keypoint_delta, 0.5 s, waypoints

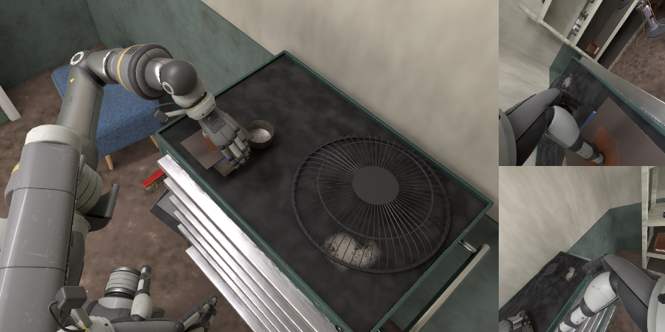R -96 584 190, 23 47 85, 90 23 -37, 81, tips 13 -10 103, 18 89 104, 3 90 105, -11 90 102, -24 88 86. L -53 801 573, 19 97 13, -64 2 77, 80, tips 13 7 104, 18 -85 106, 3 -85 105, -11 -85 102, -23 -84 88. Camera 875, 0 83 55, 100 0 0

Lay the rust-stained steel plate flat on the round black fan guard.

R501500500 L495491506510502488496498505t503489502i500500500m500500500r500500500l500499500
